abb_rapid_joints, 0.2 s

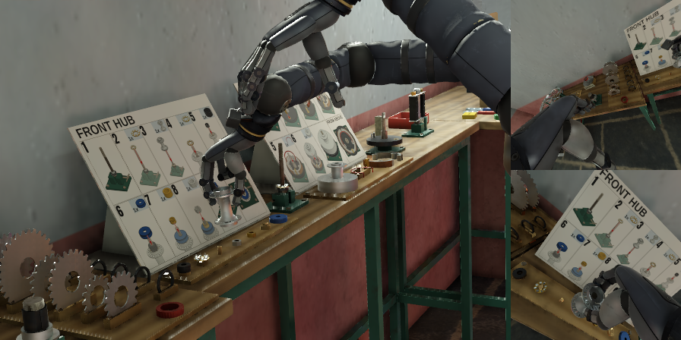R joints 90 15 -93 81 -127 87 -89, 641 -44 956, 0 0 -100, 92 -39 1, 26, tips 15 23 124, 24 69 126, 6 59 125, -10 41 61, -21 40 55. L joints 99 73 -58 113 85 -98 37, 465 354 1189, 0 0 -100, -100 0 0, 96, tips 15 12 123, 21 -106 124, 4 -106 125, -13 -107 122, -28 -104 102. Torso joints 670. Base. Camera 362 1483 1353, 14 -97 -22, -99 -13 -7
T_ROB_R: MoveAbsJ [89.5,15.0,-92.8,81.0,-127.3,87.1,-88.9], vmax, fine, tool0;
T_ROB_R: g_MoveTo 25.9;
T_ROB_R: Set_thumb [15.1,23.4,124.4];
T_ROB_R: Set_index [23.9,69.4,125.7];
T_ROB_R: Set_middle [5.9,59.2,124.5];
T_ROB_R: Set_ring [-10.1,41.4,60.5];
T_ROB_R: Set_little [-21.5,40.4,54.8];
T_ROB_L: MoveAbsJ [99.0,73.3,-57.8,112.7,84.8,-97.7,36.9], vmax, fine, tool0;
T_ROB_L: g_MoveTo 96.0;
T_ROB_L: Set_thumb [15.1,12.0,123.1];
T_ROB_L: Set_index [21.1,-105.7,124.2];
T_ROB_L: Set_middle [4.0,-106.2,125.3];
T_ROB_L: Set_ring [-12.5,-106.9,121.5];
T_ROB_L: Set_little [-28.1,-104.4,102.2];
Set_torso [669.5];
Set_base [0.0,0.0,0.0];

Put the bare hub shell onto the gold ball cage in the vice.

T_ROB_R: MoveAbsJ [91.4,23.4,-92.1,89.2,-125.9,88.1,-90.0], vmax, fine, tool0;
T_ROB_R: g_MoveTo 10.2;
T_ROB_R: Set_thumb [15.9,28.3,123.7];
T_ROB_R: Set_index [22.9,64.4,124.7];
T_ROB_R: Set_middle [5.9,58.6,124.3];
T_ROB_R: Set_ring [-9.7,41.9,59.0];
T_ROB_R: Set_little [-21.3,40.3,54.0];
T_ROB_L: MoveAbsJ [99.0,73.4,-57.8,112.7,84.9,-97.7,36.8], vmax, fine, tool0;
